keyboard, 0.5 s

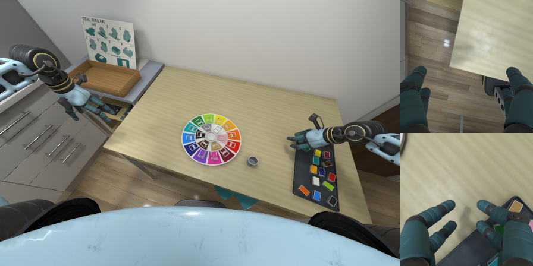R 433 529 289, -19 91 38, 90 1 43, 31, tips 19 -24 131, 19 23 131, -19 23 131, -19 -24 131. L -423 415 340, 0 100 0, 100 0 -5, 112, tips 19 66 131, 19 -66 131, -19 -66 131, -19 66 131. Base. Camera 611, 0 85 52, 100 0 0

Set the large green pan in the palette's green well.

R> d59 f26 w2 q9 x1
